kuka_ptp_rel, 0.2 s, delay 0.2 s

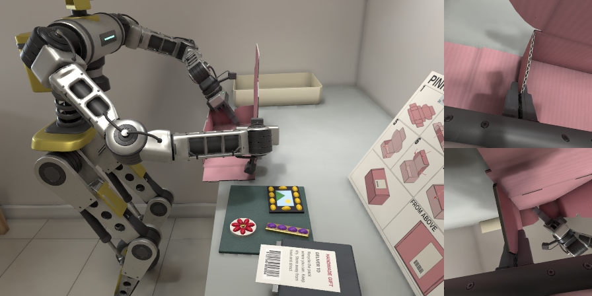R joints 45 28 -40 58 118 -76 92, 534 -99 849, 0 95 -31, -100 0 2, 3. L joints 61 39 -86 115 31 -79 80, 467 121 803, 55 0 -83, 0 -100 0, 3. Torso joints 366. Base. Camera 511 -977 1230, -8 89 -44, 100 6 -6

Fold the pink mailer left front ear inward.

R: PTP_REL {A1 -0.06, A2 0.10, A3 -0.05, A4 0.34, A5 -0.13, A6 0.19, A7 0.18}
R: GRIP(15.3)
L: GRIP(0.3)
